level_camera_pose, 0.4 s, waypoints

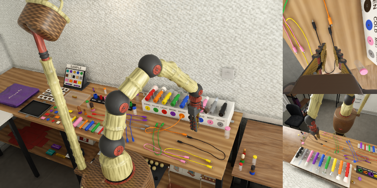R 210 1189 1312, 0 100 -1, 69 0 73, 22. Base. Camera 1319, -6 57 82, 99 11 0
R553797578500600499569500573022 B500500500

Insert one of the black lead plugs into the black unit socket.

R544795586500600499554501584022
